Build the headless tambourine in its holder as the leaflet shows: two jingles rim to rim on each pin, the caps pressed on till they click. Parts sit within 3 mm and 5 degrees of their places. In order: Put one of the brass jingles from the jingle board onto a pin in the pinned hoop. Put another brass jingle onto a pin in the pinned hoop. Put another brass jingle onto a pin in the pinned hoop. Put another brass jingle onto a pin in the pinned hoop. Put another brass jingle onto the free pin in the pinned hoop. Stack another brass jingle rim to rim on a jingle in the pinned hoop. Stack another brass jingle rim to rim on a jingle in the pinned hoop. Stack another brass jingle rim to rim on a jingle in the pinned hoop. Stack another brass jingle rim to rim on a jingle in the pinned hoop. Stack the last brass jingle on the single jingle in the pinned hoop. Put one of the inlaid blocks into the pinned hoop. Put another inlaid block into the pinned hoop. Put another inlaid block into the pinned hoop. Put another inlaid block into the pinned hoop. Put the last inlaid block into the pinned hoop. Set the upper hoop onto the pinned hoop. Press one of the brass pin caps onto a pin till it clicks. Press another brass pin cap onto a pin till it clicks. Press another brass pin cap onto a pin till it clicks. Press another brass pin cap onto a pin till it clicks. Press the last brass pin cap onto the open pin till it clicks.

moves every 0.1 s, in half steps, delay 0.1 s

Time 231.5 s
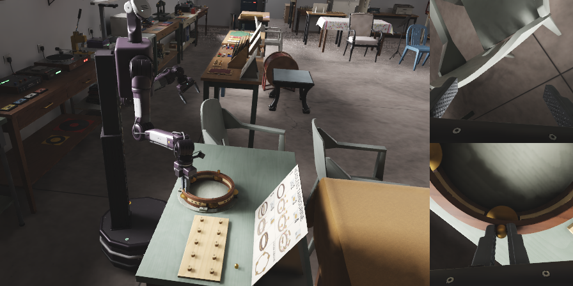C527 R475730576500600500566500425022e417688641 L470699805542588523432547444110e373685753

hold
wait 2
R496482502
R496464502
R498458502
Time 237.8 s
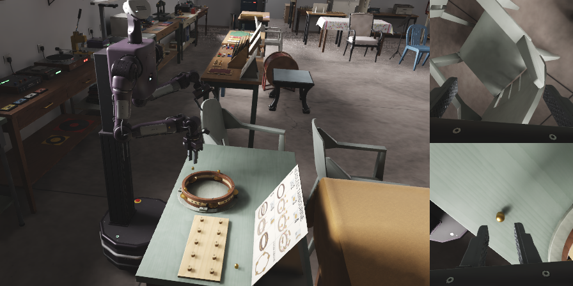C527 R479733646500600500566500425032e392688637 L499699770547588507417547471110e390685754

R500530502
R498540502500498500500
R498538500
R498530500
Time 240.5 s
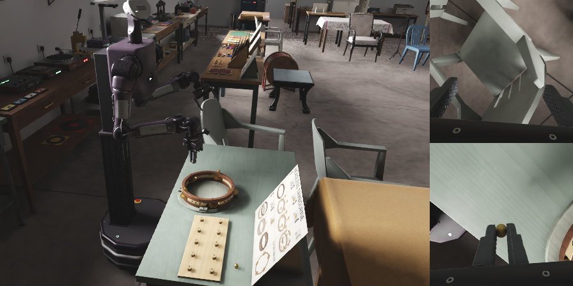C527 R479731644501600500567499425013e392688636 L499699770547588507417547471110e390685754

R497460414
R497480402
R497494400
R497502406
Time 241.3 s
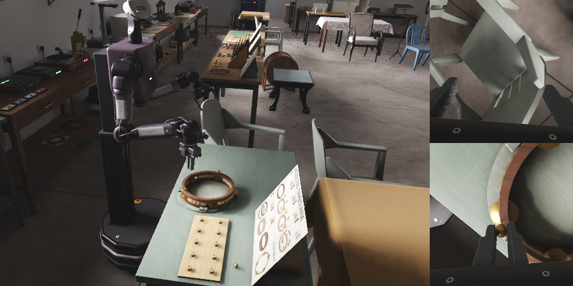C527 R478723610500600500567500425013e396688634 L499699770547588507417547471110e390685754

hold
hold
hold
hold
R500510502
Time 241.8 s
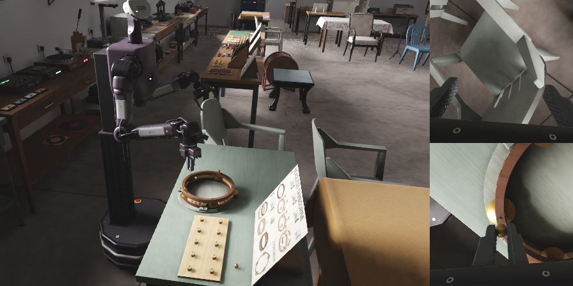C527 R478723609500600500567500425013e396688634 L499699770547588507417547471110e390685754

R504520504
R504518504
R500514502500500500500
R498510502
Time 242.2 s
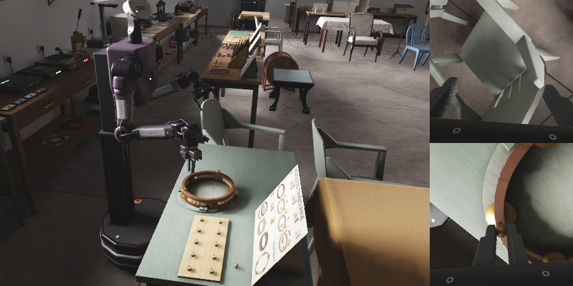C527 R479726609500600500567500425013e396688635 L499699770547588507417547471110e390685754

R498510500
R498512500
R498518500
R498524500
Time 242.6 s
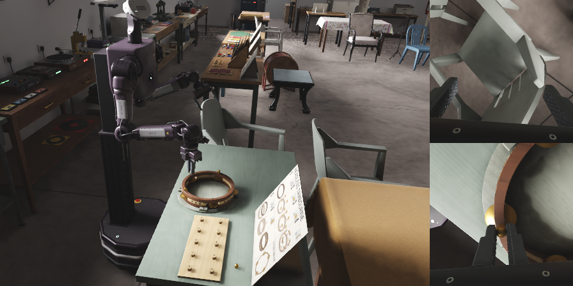C527 R479728609501600500566499425013e397688636 L499699770547588507417547471110e390685754

R498520498
hold
hold
hold
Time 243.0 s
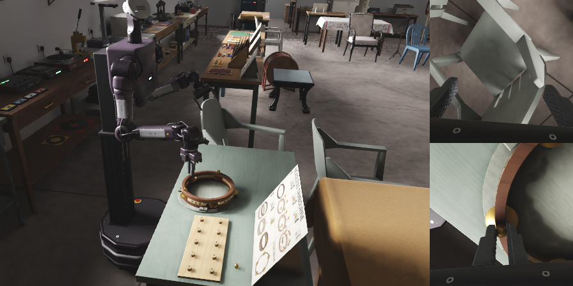C527 R479730610501600500567500425013e397688637 L499699771547588507417547470110e390685754

R498508498
R498502498
R498496498
R498490498
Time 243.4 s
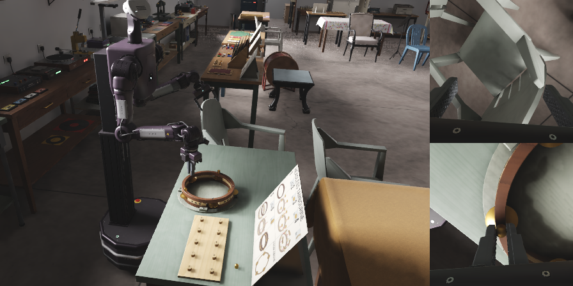C527 R479730610500600500567500425013e397688637 L499699770547588507417547471110e390685754

hold
hold
hold
hold
R498500498
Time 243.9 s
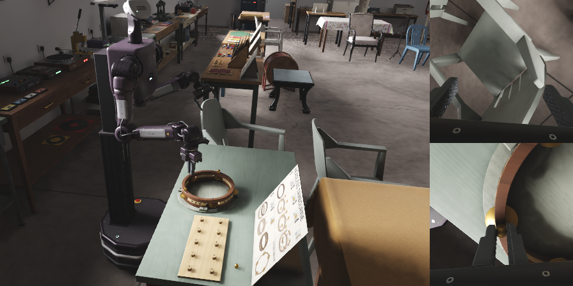C527 R479729610500600501567500425013e396688637 L499699770547588507417547471110e390685754

R498506500498500500515
hold
R500500498
hold
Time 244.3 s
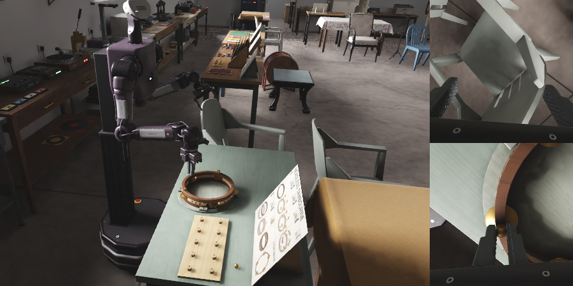C527 R479730610500600500567500425013e396688637 L499699770547588507417547471110e390685754

hold
hold
hold
hold
hold
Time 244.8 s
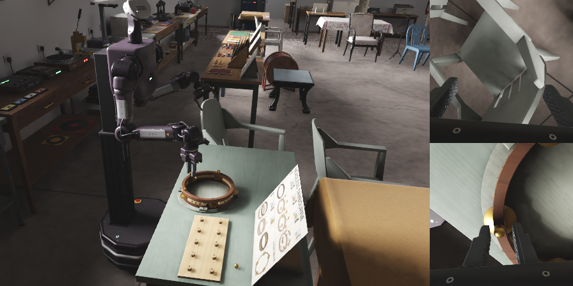C527 R479730609500600500567500425028e396688637 L499699770547588507417547471110e390685754

R498482502
R498466500
R498460500e505498490
R498464500
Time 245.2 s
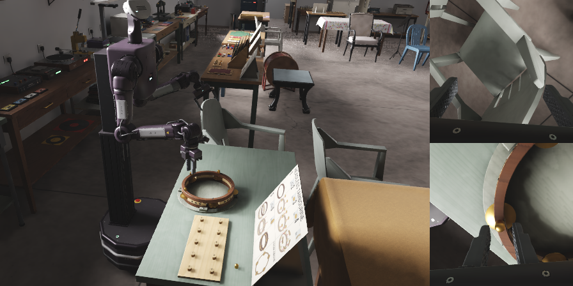C527 R479725609500600500567500425028e396688635 L499699770547588507417547471110e390685754

R498478502
hold
hold
hold
B502498499
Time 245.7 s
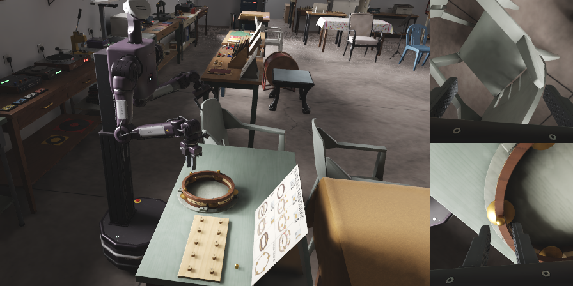C527 R479721609500600500567500425028e397688634 L499699770547588507417547471110e390685754

B506494496
B513487491
B520480486
B526474482
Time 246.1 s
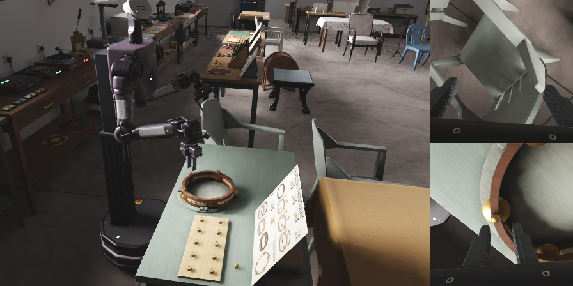C527 R480721606500600499566499424028e398688630 L502699767548588506417547471110e393685751

B532469478
B536463475
B540459472
B543456470
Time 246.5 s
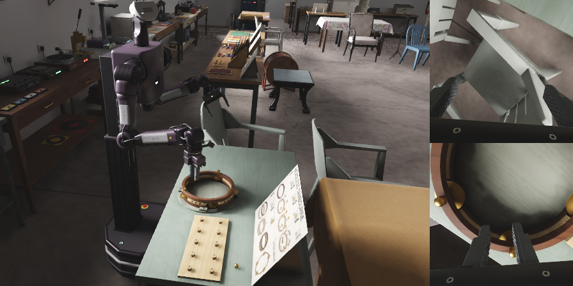C527 R485721584500600499560500420028e405688614 L518699743548588503415547477110e408685735

B545454468
B546453468
B547452467
B546452468
